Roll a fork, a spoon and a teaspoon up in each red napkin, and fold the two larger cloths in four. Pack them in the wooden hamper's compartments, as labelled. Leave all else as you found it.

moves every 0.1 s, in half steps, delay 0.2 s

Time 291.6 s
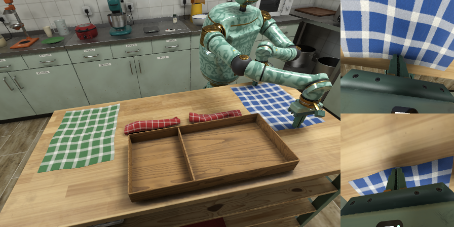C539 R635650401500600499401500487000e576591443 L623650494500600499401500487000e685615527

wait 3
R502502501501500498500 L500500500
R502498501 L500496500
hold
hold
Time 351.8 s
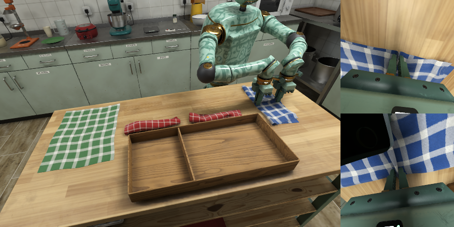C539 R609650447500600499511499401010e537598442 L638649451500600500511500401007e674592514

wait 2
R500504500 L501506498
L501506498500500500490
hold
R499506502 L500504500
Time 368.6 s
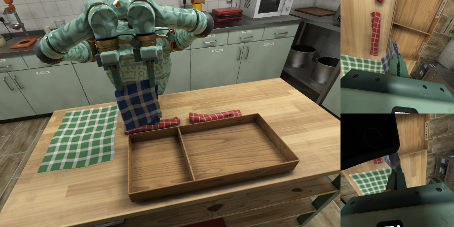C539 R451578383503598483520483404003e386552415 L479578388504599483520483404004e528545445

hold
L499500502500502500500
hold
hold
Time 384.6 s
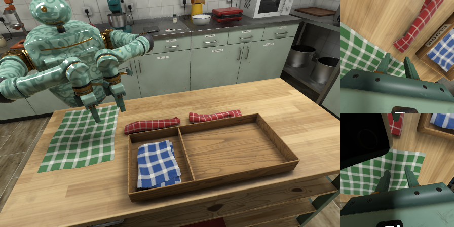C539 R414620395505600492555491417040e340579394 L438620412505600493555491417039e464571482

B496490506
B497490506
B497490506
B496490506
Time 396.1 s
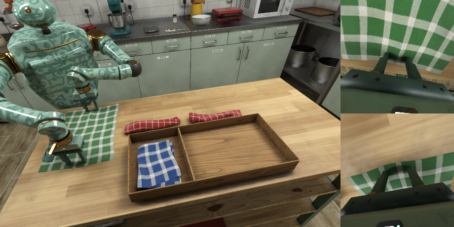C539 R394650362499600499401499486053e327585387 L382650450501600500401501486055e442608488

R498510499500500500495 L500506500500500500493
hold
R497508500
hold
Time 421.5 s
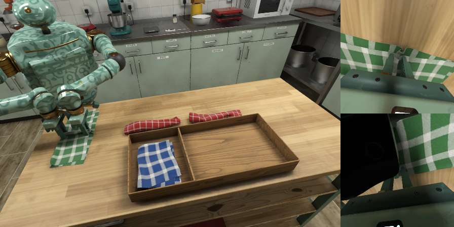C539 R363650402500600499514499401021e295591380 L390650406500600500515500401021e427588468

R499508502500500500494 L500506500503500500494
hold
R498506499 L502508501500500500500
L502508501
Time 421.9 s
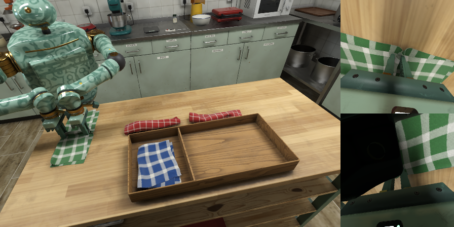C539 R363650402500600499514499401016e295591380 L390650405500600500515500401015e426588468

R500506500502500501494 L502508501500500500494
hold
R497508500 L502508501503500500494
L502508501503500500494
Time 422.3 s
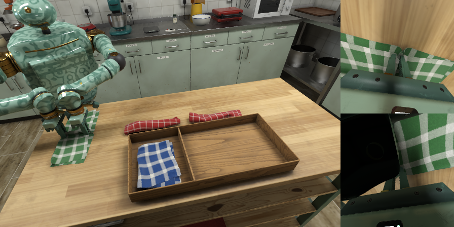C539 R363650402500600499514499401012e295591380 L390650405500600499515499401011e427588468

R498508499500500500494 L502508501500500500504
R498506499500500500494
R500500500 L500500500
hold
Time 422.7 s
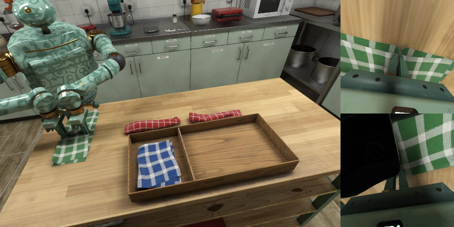C539 R363650402501600499514499401009e294591380 L390650406500600500515500401006e427588468

hold
hold
hold
L500500500500500500495
hold
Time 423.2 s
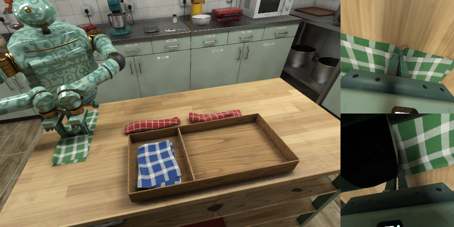C539 R364649401501600499514499401007e295591379 L390649405500600500515500401006e427588468

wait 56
L503502500
hold
hold
hold
R499506502
R499498502 L502494501
R498488503 L502484501
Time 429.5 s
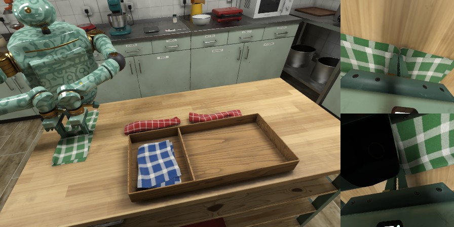C539 R364649401501600499514499401006e295591379 L390649405500600500515500401004e427588468

R498476503 L500470500
R498462503502500501500 L499460502
R499454502 L500452503
R499450502 L502450501
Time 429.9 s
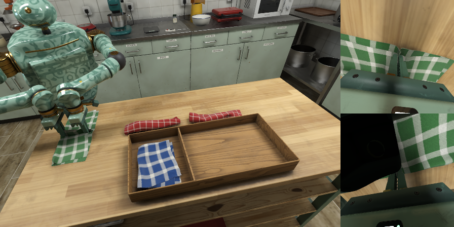C539 R364646402501600499514499401004e295589379 L391646405500600500515500401004e427586468

R499448502502498501500 L502448501
R500448500 L503448502
R502448501500498500500 L503448502501498498500
R502448501 L503448502
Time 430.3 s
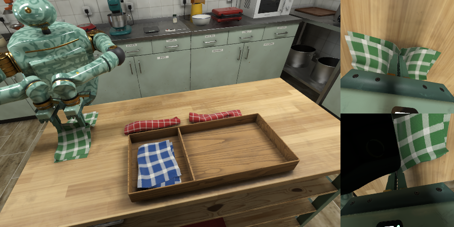C539 R363636402500600500515500401004e295582379 L390635405500600500515500401004e428579468

R502448501500498500500 L503448502500498500500
R502448501500496500500 L505448504500498500500
R503450502 L505448504
R504450501 L505448504501498498500
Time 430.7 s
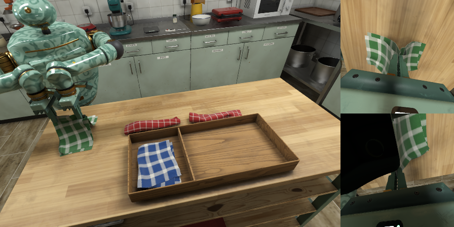C539 R364624402500600500516500401004e295574379 L391624406500600500516500401004e428571469

R504450501499498502500 L506448502501496498500
R504450501 L506448502
R504452501500498500500 L505452504500498500500
R504458501 L505458504
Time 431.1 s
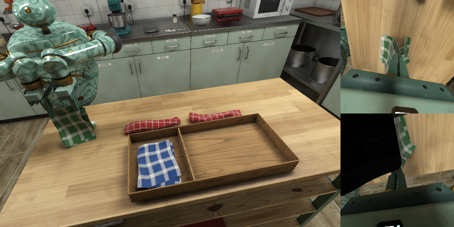C539 R365613402500600500518500402004e297566380 L392612406500600500518500402004e427564469

R503468500500498500500 L505468504
R503478500 L503478502500498500500
R502488501 L502488501
hold
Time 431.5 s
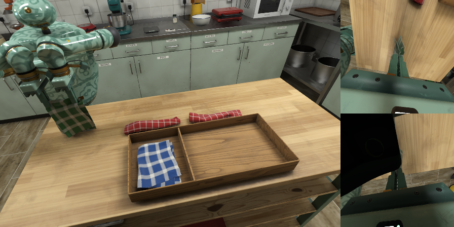C539 R366604402501600500519500402004e297560381 L393603407500600500519500402004e426558470

hold
hold
hold
hold
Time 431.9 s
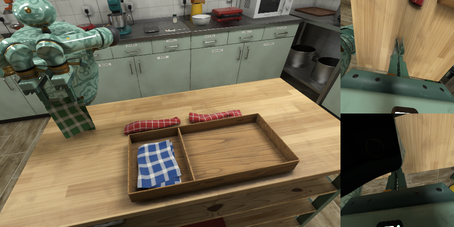C539 R367603402500600500519500402004e298559381 L393602407500600500520500402004e426557471

hold
L500498500
hold
hold
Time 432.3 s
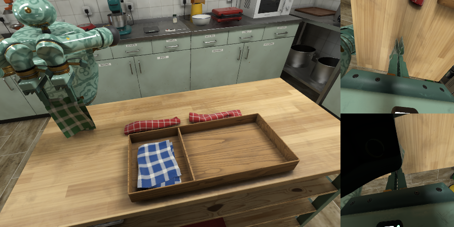C539 R367603402500600500519500402004e298559381 L393602407500600500520500402004e426557471

R504490501499496502500 L505492504498498499500
R510482500497494500500 L508484506498494499500
R517472500498492499500 L516474509497492498500
R523466499496488499500e525490506 L520468510497490498500
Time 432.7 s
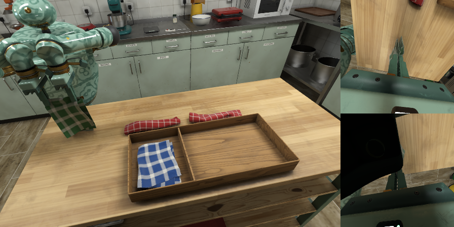C539 R367602402500600500520500402004e299559381 L394601407500600500520500402004e426557471

R528460498494486498500e533486509 L523464512496486499500
R533460499494484498500e532480511 L526462512496484499500
R537462497494484498500 L529464511495484496500
R537464497494484498500 L532466511495486496500
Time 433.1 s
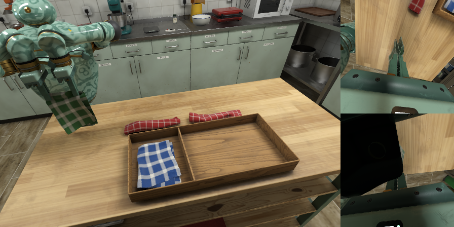C539 R372595401501600497528497404004e304556383 L398595409501600497528497404004e429552475

R538466495494484498500 L532466511494486498500
R540470496494484498500 L532468511494484498500
R542472496494482495500 L535472510495482496500
R545474496494480495500 L536474511495480496500
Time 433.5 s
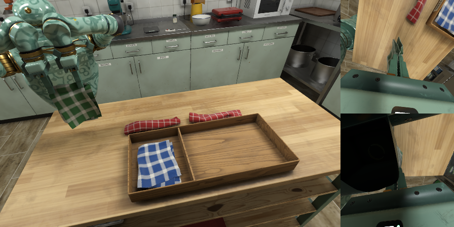C539 R380587400502600493540493409004e311551386 L405587411503600493538492408004e432547479

R545478496494482495500 L539476511495480496500
R548480495494482495500 L542478510494480495500
R546482494494482495500 L540480509494480495500
R542486496495484496500 L536484509495482496500
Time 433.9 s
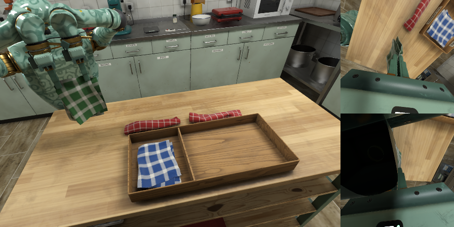C539 R390582399506599489552488416004e320550390 L413581413507599490551488415004e435544485

R532490496495488496500 L527488507497488498500
R524492498497492498500 L521492505497492498500
L510494503498494499500
hold
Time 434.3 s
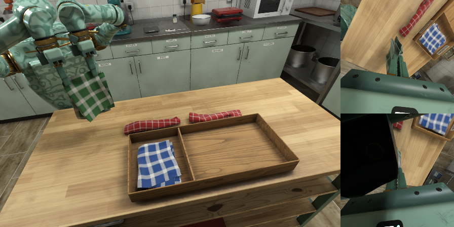C539 R399579398509599487562484423004e328551393 L421578415510599487561484422003e437542489

R497500500498500499500
hold
hold
R500498500
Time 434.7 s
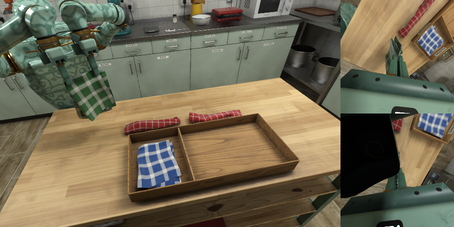C539 R401578398510599486563483424004e329551394 L422577415511599487563483424003e437541489

hold
hold
L498498503
hold
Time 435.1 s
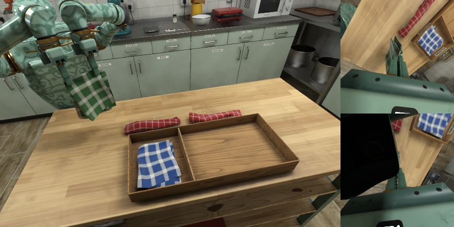C539 R401578398510599486563483424004e329551394 L422577415511599487563483424003e437541489

hold
hold
hold
B501502499
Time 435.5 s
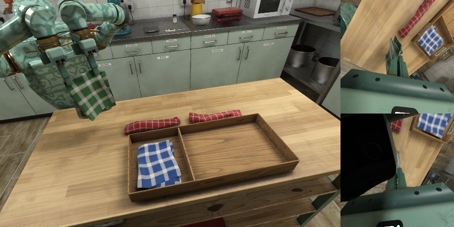C539 R401578398510599486563483424004e329551394 L422577415511599487563483424003e437541489

B502506496
B504513492
B507519488
B510525485
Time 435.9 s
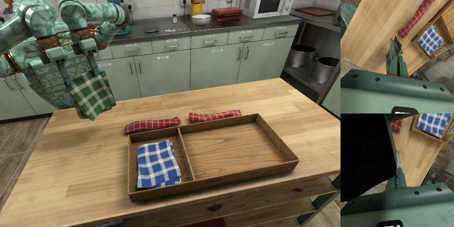C539 R401578398510598486562483424004e330551394 L422577415511599487562483424003e438541489

B512531481
B513536477
B515541475
B517545472
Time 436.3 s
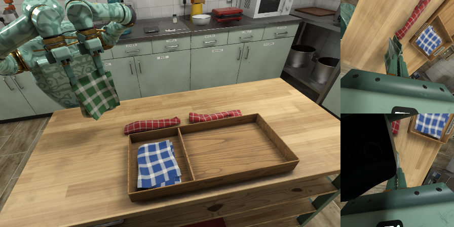C539 R407578398510598486559483421004e335551398 L429577414510599486559483421003e448541488

B519549470
R500500500 B521552468
B522555466
B522557465
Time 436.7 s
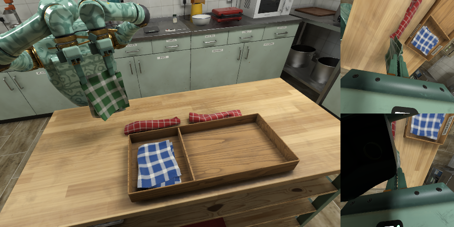C539 R417578397509598485552483416004e345551404 L440577412509599485552483416003e465541483

B522558464
B522558464
B523557464
B523556465
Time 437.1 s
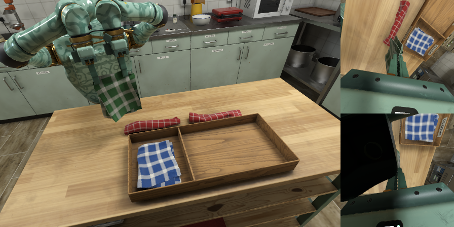C539 R429578396507598484542483411004e359551409 L454577408508599485543483411004e487541476

B522555466
B520553467
B519550469
B518546471
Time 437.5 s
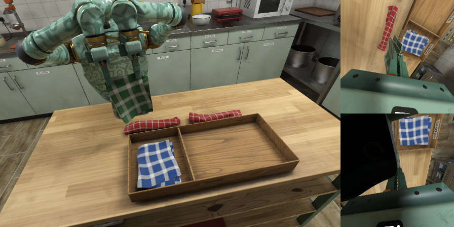C539 R442578392505599484533483407004e373551414 L467577402506599484533483407004e507541466

B516542474
B514537477
B512532480
B510527484
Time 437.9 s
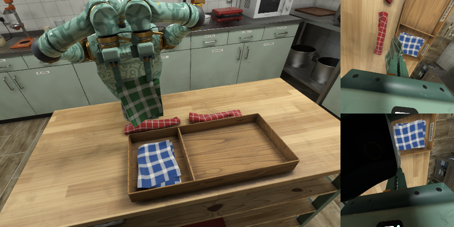C539 R451578389503599483524483404004e385551416 L478577396504599483525483405004e523541456

B507521487
B505515491
B503508495
hold
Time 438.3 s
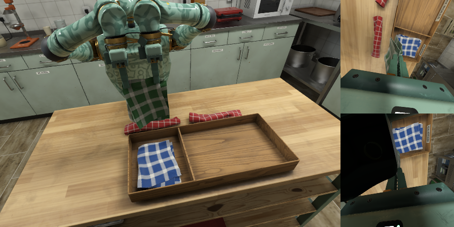C539 R457578386502599483519483403004e392551417 L484577392503599483520483403004e532541450

hold
L499498502
hold
hold
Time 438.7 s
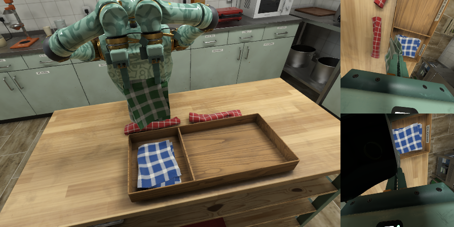C539 R457578386502599483518483403004e393551417 L484577391503599483519483403004e534541449

hold
hold
hold
hold
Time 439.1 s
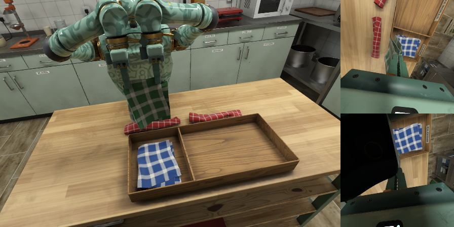C539 R458578386502599483518483403004e393551417 L484577391503599483519483403004e534541449

hold
hold
R501498491497500500500 L501498491498500499500
R504498481496500499500 L504498481494500498500
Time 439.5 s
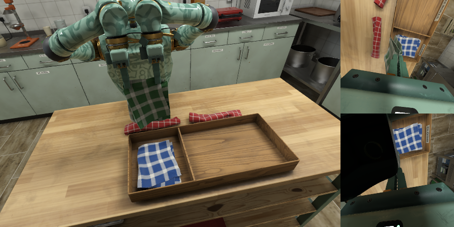C539 R458578386502599483518483403004e393551417 L484577391503599483519483403004e534541449

R508500469491500499500 L508500469491500499500
R509500460490500497500 L510500458490502497500
R511498454487500498500 L511500451487502498500
R512498449485502497500 L510498448484500498500
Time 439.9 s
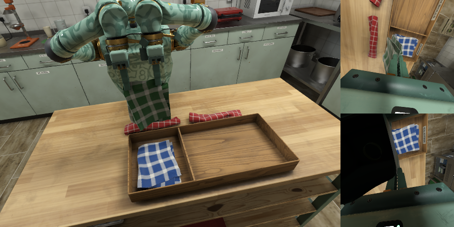C539 R459578382503598480518479404004e395553417 L485577387504598480519479404004e533542448

R513500448485502497500 L510498448485500497500
R513500448485500497500 L510498448485502497500
R510500448485500497500 L510500448484502498500
R512498449484500496500 L510500448484500498500
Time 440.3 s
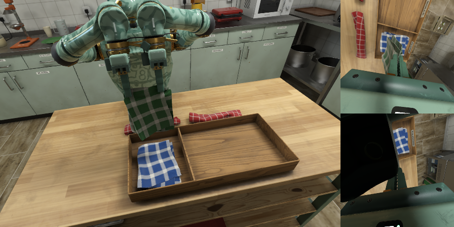C539 R461578371505595470517470406004e400556416 L488577376506595471518470406003e529546445

R511500451482500497500 L510500448484500498500
R511500451484500498500 L509502450482502497500
R512500452485500497500 L510502453484502496500
R511500454484500496500 L510500453485502497500
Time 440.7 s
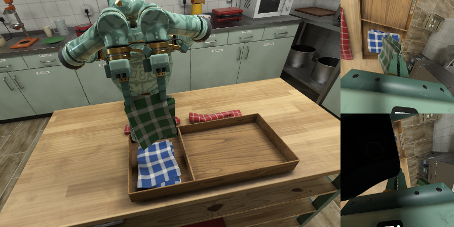C539 R463579359506592460516460410004e405559416 L490578364507592461517460410003e526550442

R510500453484502496500 L507500453484500498500
R510502453485502497500 L507502453484500498500
R511508454485500497500 L507508453485500497500
R511514454487500498500 L508514451487500498500
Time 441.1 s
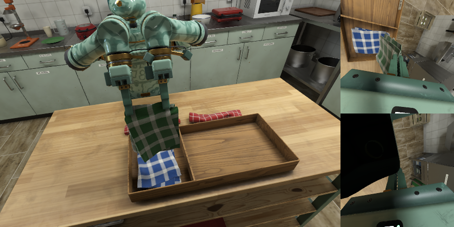C539 R466579349508587451515450415004e409561417 L493579354509587451515451414003e522553440

R508520454487500498500 L506522455487502498500
R509528460487500498500 L506528457487502498500
R508532469491500499500 L506532465490500500500
R506534475494500498500 L503534475493500500500
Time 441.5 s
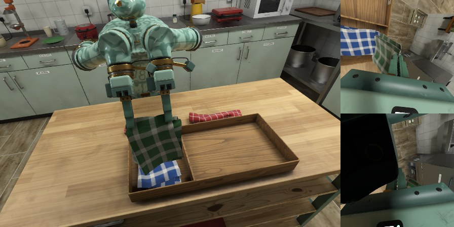C539 R468583338509582443514443419004e415562418 L495582343510582444513443419003e517557438

R504536484 L502536484
R503536490500500500500 L501536488500500500500
R501530496 L499530494
R501522498 L500520500
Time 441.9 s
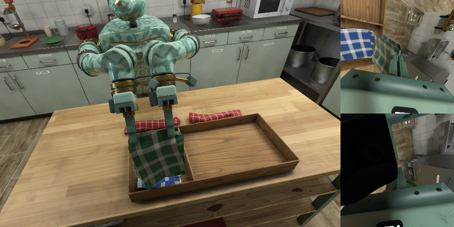C539 R469591332510579440513439422004e418567418 L496590337511579440513439422003e515562437

R500510500 L502510501
L500502500
L499498502
R499498502501500498500
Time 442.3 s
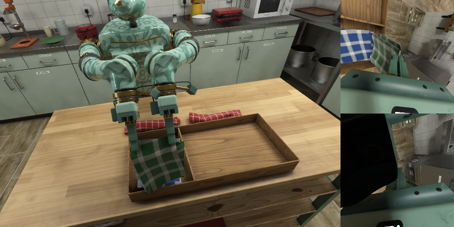C539 R469596331510580440514439422004e418569418 L496595336510580440513440421003e515565436

hold
hold
hold
hold
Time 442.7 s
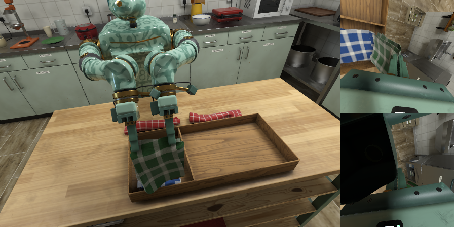C539 R469596331510580441513440421004e418569418 L496596336510580440513440421003e514565436

hold
L500496500
hold
hold
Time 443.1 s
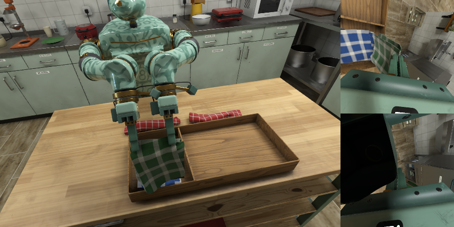C539 R469596331510580441513440421004e418569418 L496596336510580440513440421003e514565436

hold
hold
hold
hold
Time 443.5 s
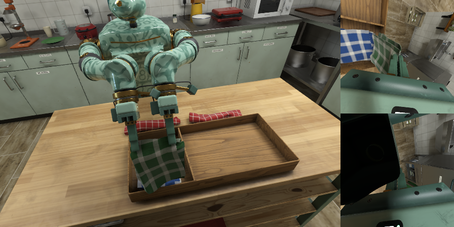C539 R469596331510580441513440421004e418569418 L496595336510580440513440421003e514565436

hold
hold
hold
R500502497 L500504497
